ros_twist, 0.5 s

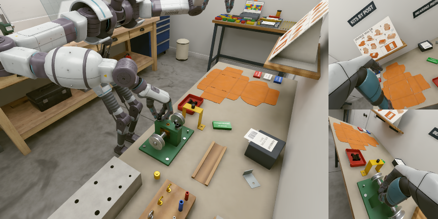R 599 -460 131, 0 -1 -100, 89 45 0, 2, tips 24 48 153, 33 65 153, 8 75 155. L 658 164 462, 0 -1 -100, -100 0 0, 119, tips 22 14 152, 30 -130 154, 6 -130 154. Base. Camera 875 -1007 656, -32 71 -63, 91 42 0

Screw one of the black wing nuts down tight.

right_twist: {linear: {x: 0.005, y: 0.002, z: 0.000}, angular: {x: 0.02, y: 0.01, z: -1.29}}
right_gripper: {position: 0.000}
right_thumb: {thumb_x: -0.001, thumb_y: -0.001, thumb_z: -0.002}
right_index: {index_x: 0.001, index_y: 0.001, index_z: 0.000}
right_middle: {middle_x: -0.001, middle_y: 0.001, middle_z: -0.001}
left_twist: {linear: {x: 0.000, y: 0.000, z: 0.000}, angular: {x: 0.00, y: 0.00, z: 0.00}}
left_gripper: {position: 0.119}
left_thumb: {thumb_x: 0.000, thumb_y: 0.000, thumb_z: 0.000}
left_index: {index_x: 0.000, index_y: 0.000, index_z: 0.000}
left_middle: {middle_x: 0.000, middle_y: 0.000, middle_z: 0.000}
cmd_vel: {linear: {x: 0.000, y: 0.000}, angular: {z: 0.000}}
